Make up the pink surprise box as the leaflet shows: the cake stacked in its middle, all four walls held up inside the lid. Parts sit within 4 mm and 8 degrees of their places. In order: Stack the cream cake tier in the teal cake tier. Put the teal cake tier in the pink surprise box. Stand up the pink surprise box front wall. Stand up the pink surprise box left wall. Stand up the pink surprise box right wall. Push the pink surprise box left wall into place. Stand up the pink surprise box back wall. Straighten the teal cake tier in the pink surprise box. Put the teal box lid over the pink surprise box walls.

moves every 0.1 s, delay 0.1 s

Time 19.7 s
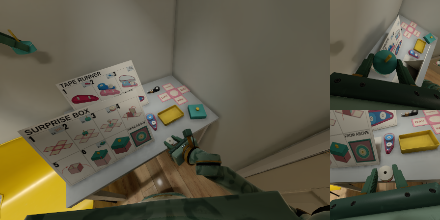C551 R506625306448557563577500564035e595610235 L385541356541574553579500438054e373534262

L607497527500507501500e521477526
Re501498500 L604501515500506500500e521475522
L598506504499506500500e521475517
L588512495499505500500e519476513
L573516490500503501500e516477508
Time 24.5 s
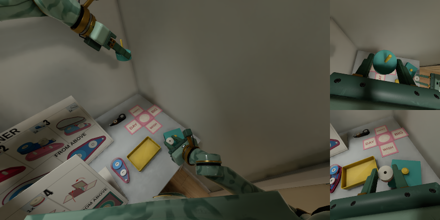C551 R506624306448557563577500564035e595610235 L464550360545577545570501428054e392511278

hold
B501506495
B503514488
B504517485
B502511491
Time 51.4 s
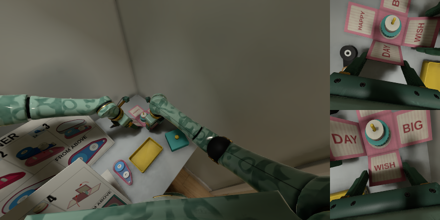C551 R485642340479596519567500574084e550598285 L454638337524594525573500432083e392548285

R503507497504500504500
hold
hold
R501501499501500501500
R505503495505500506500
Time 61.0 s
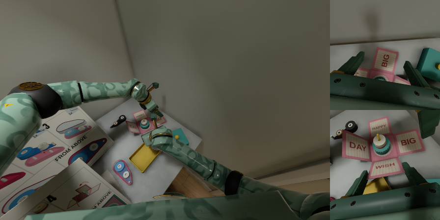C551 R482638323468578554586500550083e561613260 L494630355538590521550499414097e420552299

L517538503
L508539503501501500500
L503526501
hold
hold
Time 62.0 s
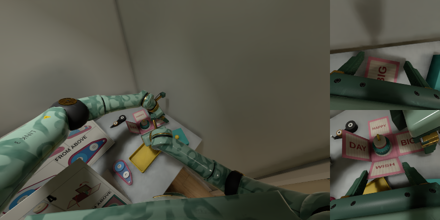C551 R482638323468578554586500550083e561613260 L500647357540589522548500412097e433565298

L500508500
L500506500500499500494
L500505500
L500505500500500500500
L500506500
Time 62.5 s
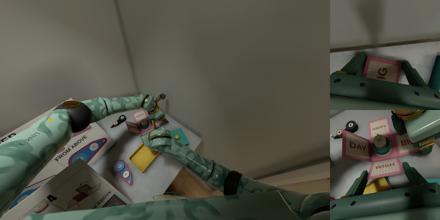C550 R482637323470577556586498550083e560613260 L500650357540589522549500413091e434567297

hold
hold
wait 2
L500505500501500501487
hold
hold
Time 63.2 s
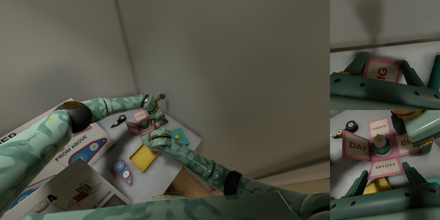C550 R482637323470577555586498550083e560613260 L500650357541589522549499413083e434567297

hold
R501500501 L500504500501500500500
R501501501499500502500 L500500500503500498500
L499497500504500496500
R501501501 L499493500504500494500
L499490499504500493500
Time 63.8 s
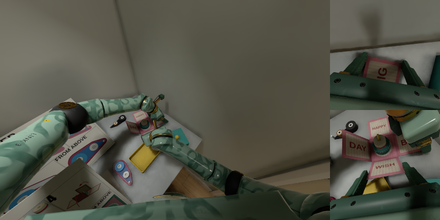C551 R482638323468578554586500550083e561613260 L500649357544586525549500413083e431568296

L498489498504500493500
L498489497504501493500
L497489497504501492500
L497490497503501492500e483500495
L496491496503501493500e484500495
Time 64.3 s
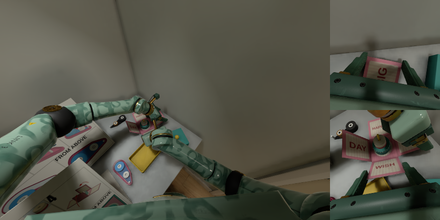C551 R482638323468577554586500551083e561613260 L499644356556577532550501413083e422569294

L497490496504501493500
L496491496504501493500
L495491495504501493500
L495491495504501493500
L496493496503501494500
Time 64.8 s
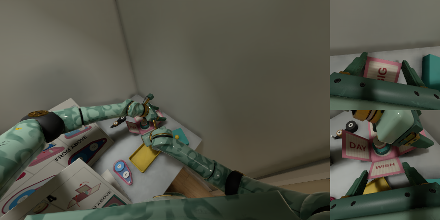C551 R482638323468578554586501550083e561613260 L497639355565566538549501413083e414570291

hold
L501502499498500502500
L505509501495500508500
L507514503493500512500
L507516503492500513500
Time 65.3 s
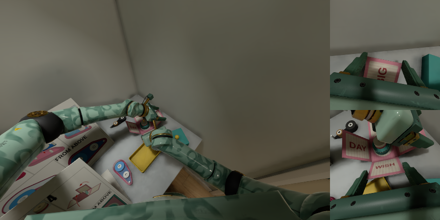C551 R482638323468578554586500550083e561613260 L498640355563569536549501413083e413570290

L504512502494500511514
L502506501
hold
hold
L501501500499500502500
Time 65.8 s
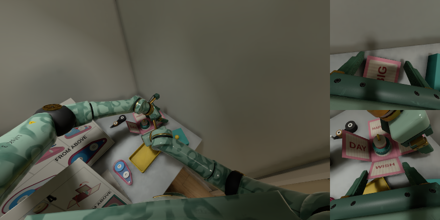C551 R482638323468577555586500550083e561613260 L499644356554578531549500413097e422568295

L502507501496500506500
L504511502495500509500
L504512503495500510500
L503508502496499508500
hold
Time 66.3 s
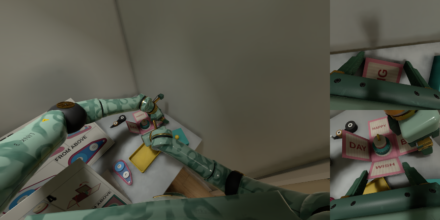C551 R482638323468577555586500550083e561613260 L501649357544586525549500413097e430567297

L500501500
hold
hold
L500500500500500500483
hold
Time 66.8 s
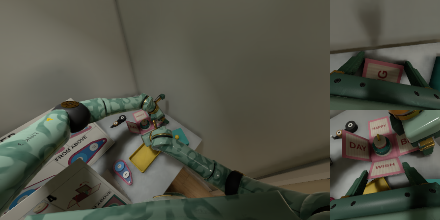C551 R482638323468577555586500550083e561613260 L501649357543587524549500413097e433567297

hold
hold
L499495499
L497488497501500499500
L494481495502500497500
L490477494502500495500
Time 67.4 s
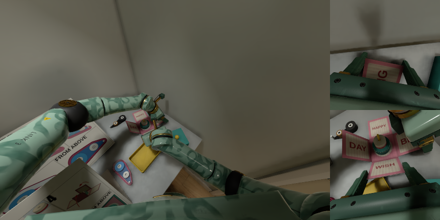C551 R482638323468577555586500550083e561613260 L500647357543587525549500413084e431566297

L486477491502501494500
L483478489503501493500
L480482487504501493500
L477486486504500493500
L476491486503500494500
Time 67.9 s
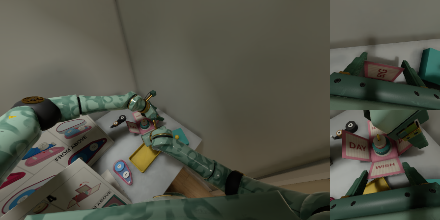C551 R482638323468577555586500551083e561613260 L493637352552580530549500413084e413561294

L477496486503500494500
L480500488503500494500
L482502490502500495500
L487503493501500497500
R501500500500502500500
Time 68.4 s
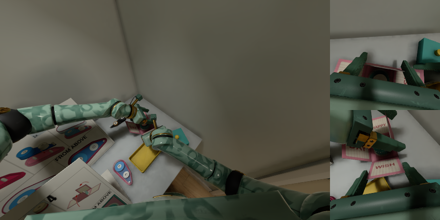C551 R482638323467577554586500551083e562613260 L482635346561572534549500413084e398562285

hold
hold
L499499500500499500513
hold
hold
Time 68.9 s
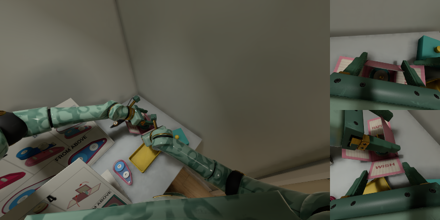C551 R482638323467577554586500551083e562613260 L480635345562571534548500412085e397563284

hold
L497494498
L491482494
R500498501498500499500 L488478491499500501500
R499497502493500496500e485498503 L490486490498501502500
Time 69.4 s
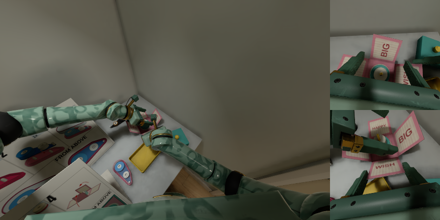C551 R482638323468578555587500550083e561613259 L478632344562571535549500413097e394561283

R501497502492500496500 L493495490498502503500
R506498500496501498500 L494499490498502504500
R511499498499502499500 L494498491498502504500
R512499497500502500500 L495497490498502504500
R512499498500502500500 L494498490498502504500
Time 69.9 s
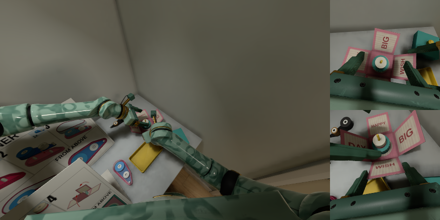C551 R484637323473583549587500549083e558613260 L474628339558575531547500411097e390556281

R512500498500503500500 L493498490498502503500
R512500497500503500500 L493498490498502503500
R512500497500502500500 L494498490498502504500e497490500
R512499498500502500500 L494498490498502504500
R512500498500502500500 L494498490498502504500
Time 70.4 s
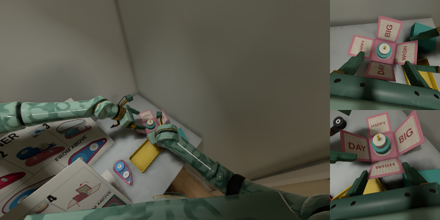C551 R491637322474583550589500545083e562614257 L471627334554580526543500410097e388552280

R512500498500502500500 L493498490498502504500
R512500497500503500500 L493497490498502504500
R510499498 L495497493
L498499496499501501500
hold
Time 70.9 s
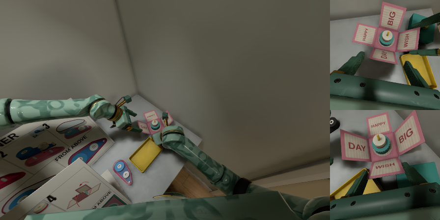C551 R496637321476583551591501542083e566614255 L467626330550584522540500409097e386548279

hold
R500500499
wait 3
R500500499 L501499500
hold
hold
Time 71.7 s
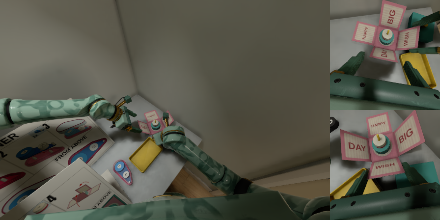C551 R497637321476583551591501542083e566614254 L467626329550584521540500408097e386548279

hold
L501507500
L502514500
L503517500
L503517501
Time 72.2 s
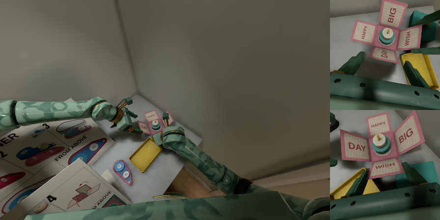C551 R497637321476583551591500542083e566614254 L468630329550584521540500408097e387550279

L503517501
L503515501
L502510500
L500503500
hold
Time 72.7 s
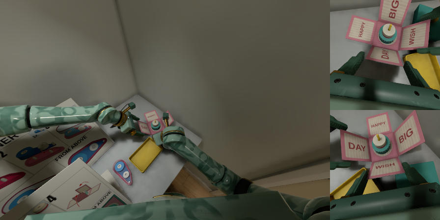C551 R497637321476583551591500542083e566614254 L469637330550584521540500408097e390555281

L500499500501500501481
hold
L500500499500501500500
hold
L500500499
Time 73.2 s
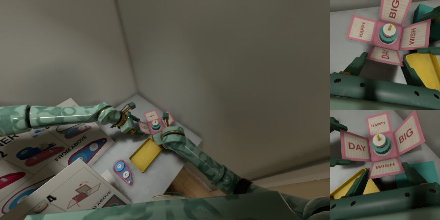C551 R497637321477583551591501541083e566614254 L469637330550584522540500408083e390555281

hold
R500500500500500500514 L500501500
hold
hold
hold
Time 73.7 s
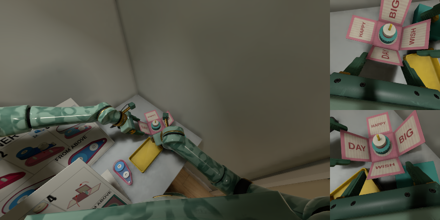C551 R497637321477583551591500541097e566614254 L469637330550584521539500408083e390555281

R500497502
R495487518
R488477535e477492526
R482481546501500500500e473487534
R478490549e475483537
R477494551501500501500
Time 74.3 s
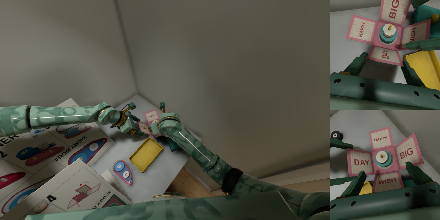C551 R492631333477583551591500541097e559611264 L469637330550584521539500408083e390555281

R476495551502500501500
R476497551
R477500548502500501500
R481512540
R486527530
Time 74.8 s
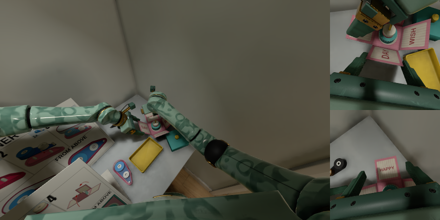C551 R480629360476582552591500541097e546597284 L469637330550584521539500408083e390555281

R492538518
R496539508
R499527502
R500511500
R501501500501500500500
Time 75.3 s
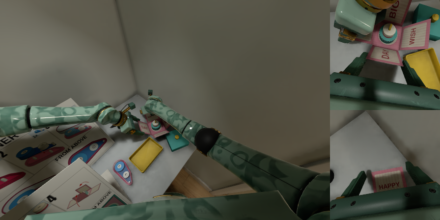C551 R475645369476581553591500541097e539590289 L469637330550584521539500408083e390555281

hold
hold
R500503500500501501500 L501500499502499501500
R501506500500502501500 L501499498503499502500
R501507500
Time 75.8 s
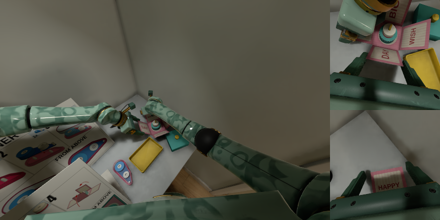C551 R475646369476581554592501540097e539590289 L469637330550584522540501408083e390555281

R500505500500501500494
R500504500
R500505499
hold
hold
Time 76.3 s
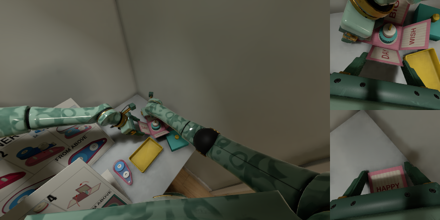C550 R476648370477581555592501539091e537590289 L469637330549584524540503408083e389555281

hold
hold
R500505499500500499487
hold
hold
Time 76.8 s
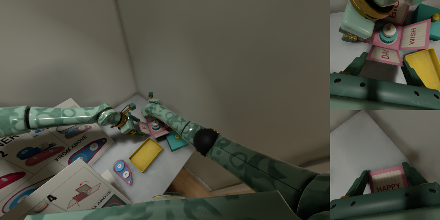C550 R475648370477580555592500539083e537590289 L469637330549584524540503408083e389555281

hold
R501504500500500500500 L500501501499501500500
R501501500501500500500 L499501502498501499500
R501497500502500501500 L500501502498500499500
R501493499504499501500
